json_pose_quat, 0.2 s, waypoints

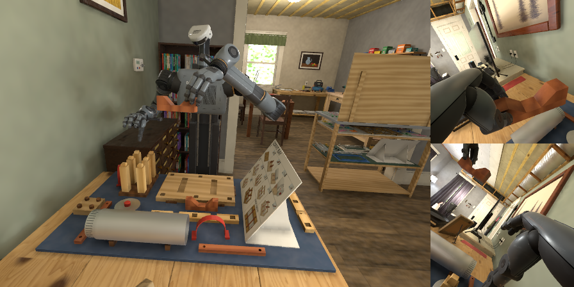R 418 -261 1014, 76 8 -65, 65 5 76, 96, tips 17 -13 122, 29 106 123, 6 107 125, -18 107 121. L 619 34 1214, 17 -39 -91, -95 17 -25, 24, tips 17 -26 123, 25 -67 124, 6 -67 125, -14 -60 121. Base. Camera 1332 159 1322, -94 -5 -34, -7 100 5
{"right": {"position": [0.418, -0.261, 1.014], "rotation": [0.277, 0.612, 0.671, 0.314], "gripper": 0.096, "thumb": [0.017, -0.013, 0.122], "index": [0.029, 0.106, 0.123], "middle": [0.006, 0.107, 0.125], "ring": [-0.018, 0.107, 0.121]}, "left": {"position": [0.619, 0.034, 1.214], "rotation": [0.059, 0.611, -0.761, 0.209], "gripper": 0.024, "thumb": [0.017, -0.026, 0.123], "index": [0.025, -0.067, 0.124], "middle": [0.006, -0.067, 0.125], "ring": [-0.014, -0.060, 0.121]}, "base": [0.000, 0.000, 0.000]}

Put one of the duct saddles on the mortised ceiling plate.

{"right": {"position": [0.417, -0.261, 1.013], "rotation": [0.278, 0.612, 0.671, 0.313], "index": [0.029, 0.106, 0.124]}, "left": {"position": [0.584, 0.054, 1.177], "rotation": [0.080, 0.523, -0.822, 0.211], "gripper": 0.009, "thumb": [0.021, -0.054, 0.113], "index": [0.024, -0.050, 0.119], "middle": [0.006, -0.056, 0.121], "ring": [-0.014, -0.061, 0.121]}, "base": [0.000, 0.000, -0.001]}
